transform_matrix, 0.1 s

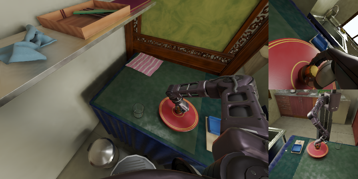R 404 -369 93, 0 0 -100, -44 -90 0, 27, tips 13 20 104, 20 59 105, 5 60 105, -8 34 54, -18 33 49. Base. Camera 126 -14 724, 62 -9 -78, -15 -99 0
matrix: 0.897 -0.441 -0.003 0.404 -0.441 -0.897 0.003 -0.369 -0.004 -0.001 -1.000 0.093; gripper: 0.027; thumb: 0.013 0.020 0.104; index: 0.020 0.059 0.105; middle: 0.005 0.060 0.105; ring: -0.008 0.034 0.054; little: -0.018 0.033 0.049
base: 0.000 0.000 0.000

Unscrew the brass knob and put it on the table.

matrix: 0.935 -0.353 -0.004 0.404 -0.353 -0.935 0.003 -0.369 -0.004 -0.002 -1.000 0.090; gripper: 0.012; thumb: 0.014 0.029 0.102; index: 0.019 0.054 0.104; middle: 0.005 0.056 0.104; ring: -0.008 0.034 0.053; little: -0.018 0.033 0.048
